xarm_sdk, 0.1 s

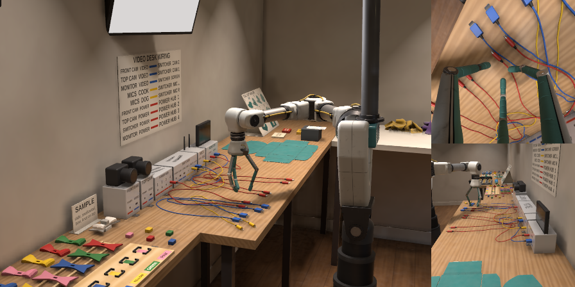R 499 -266 58, -5 -1 -100, 98 17 -5, 41, tips 0 -40 199, 17 10 199, -17 10 199. Base. Camera -145 1704 717, 35 -91 -22, -93 -36 0
arm.set_servo_cartesian([499.0, -266.4, 58.5, -177.3, 0.2, 99.8])
arm.set_gripper_position(198)
arm.move_thumb(0.0, -40.4, 199.4)
arm.move_index(17.0, 10.3, 199.1)
arm.move_middle(-17.4, 10.1, 199.4)
base.move(0.0, 0.0, 0.0)

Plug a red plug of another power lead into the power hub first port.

arm.set_servo_cartesian([482.8, -263.9, 35.3, -178.6, -0.3, 87.4])
arm.move_thumb(0.0, -40.6, 199.4)
arm.move_index(17.0, 10.2, 199.1)
arm.move_middle(-17.4, 10.0, 199.5)
base.move(-0.1, 0.0, 0.0)
